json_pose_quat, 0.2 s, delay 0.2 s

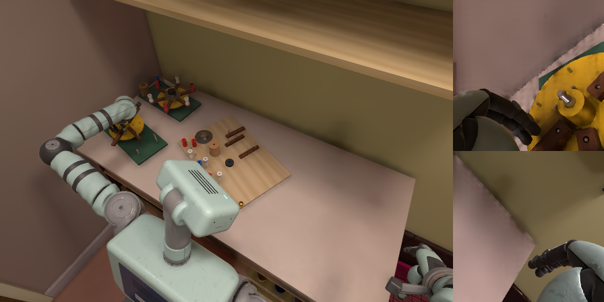R 324 -456 332, 0 0 -100, 100 0 0, 81, tips 13 -10 103, 18 89 104, 3 90 105. L 413 623 75, -1 1 -100, 29 -96 -1, 26, tips 12 -20 105, 20 -58 105, 6 -59 105. Base. Camera 25 -220 919, 51 35 -79, 53 -84 -3
{"right": {"position": [0.324, -0.456, 0.332], "rotation": [0.002, -0.707, -0.707, 0.000], "gripper": 0.081, "thumb": [0.013, -0.010, 0.103], "index": [0.018, 0.089, 0.104], "middle": [0.003, 0.090, 0.105]}, "left": {"position": [0.413, 0.623, 0.075], "rotation": [0.007, -0.989, -0.146, 0.005], "gripper": 0.026, "thumb": [0.012, -0.020, 0.105], "index": [0.020, -0.058, 0.105], "middle": [0.006, -0.059, 0.105]}, "base": [0.000, 0.000, 0.000]}

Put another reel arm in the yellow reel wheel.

{"right": {"rotation": [0.003, -0.707, -0.707, -0.001]}, "left": {"position": [0.470, 0.558, 0.085], "rotation": [0.007, -0.996, -0.091, 0.006], "gripper": 0.027, "thumb": [0.012, -0.019, 0.105]}}
